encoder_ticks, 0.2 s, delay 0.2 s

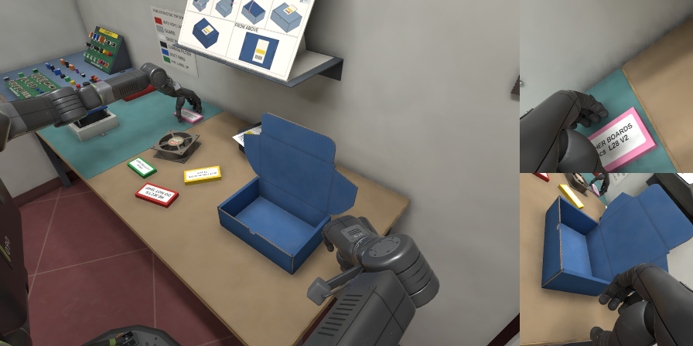R joints 86 56 -83 72 129 -59 -77, 581 -283 119, 22 16 -96, 22 95 21, 30, tips 15 25 124, 21 69 125, 4 70 125, -13 69 122, -28 72 109. L joints 61 51 -41 45 58 -53 4, 613 584 16, 0 0 -100, -95 -31 0, 80, tips 15 1 124, 21 -94 125, 4 -94 125, -12 -96 121, -28 -96 106. Torso joints 252. Base. Camera 271 -526 643, 39 66 -64, 85 -53 -3
3022,2680,1102,2863,3515,1374,1176,30,15,25,124,21,69,125,4,70,125,-13,69,122,-28,72,109,2739,2632,1579,2565,2711,1445,2099,80,15,1,124,21,-94,125,4,-94,125,-12,-96,121,-28,-96,106,252,0,0,2048

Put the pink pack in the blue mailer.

3022,2681,1102,2863,3515,1374,1176,30,15,25,124,21,70,126,4,70,125,-13,69,122,-28,72,109,2738,2633,1579,2567,2711,1444,2099,68,15,-6,124,21,-88,125,4,-89,125,-12,-91,121,-27,-83,109,252,0,0,2048
